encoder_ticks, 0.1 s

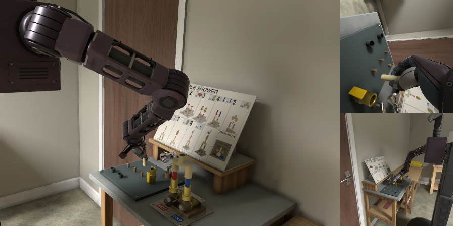R joints 67 26 -126 102 -18 -38 48, 447 11 92, 64 -5 -77, 7 100 -1, 11, tips 12 28 105, 20 50 105, 5 51 105, -8 34 52, -18 33 47. Torso joints 833. Base. Camera -124 -842 513, 61 76 -23, 79 -62 6
2815,2349,620,3204,1842,1613,2597,11,12,28,105,20,50,105,5,51,105,-8,34,52,-18,33,47,833,0,0,2048

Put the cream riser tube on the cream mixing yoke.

2908,2456,591,3320,1892,1645,2571,0,13,33,103,19,47,104,5,50,104,-8,35,51,-17,34,46,833,0,0,2048
